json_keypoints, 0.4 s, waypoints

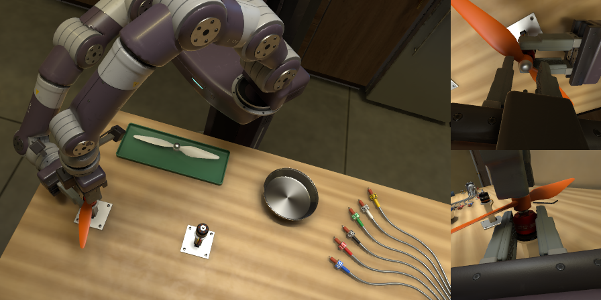R 499 167 935, -18 97 13, 98 19 -1, 28. L 498 168 984, 1 0 -100, 4 -100 0, 32. Base. Camera 601 551 1795, -44 -32 -84, -79 59 18
{"right": {"points": [521.3, 49.5, 920.0, 475.9, 162.1, 935.5, 522.8, 170.9, 935.2]}, "left": {"points": [497.1, 168.8, 1103.8, 499.5, 142.3, 984.0, 497.4, 194.4, 983.7]}, "base": [0.0, 0.0, 0.000]}

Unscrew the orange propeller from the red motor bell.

{"right": {"points": [521.2, 49.5, 919.8, 489.9, 164.7, 935.3, 509.5, 168.3, 935.1]}, "left": {"points": [497.7, 168.7, 1103.8, 480.2, 150.0, 983.7, 517.1, 186.7, 983.9]}, "base": [-0.1, 0.0, 0.000]}
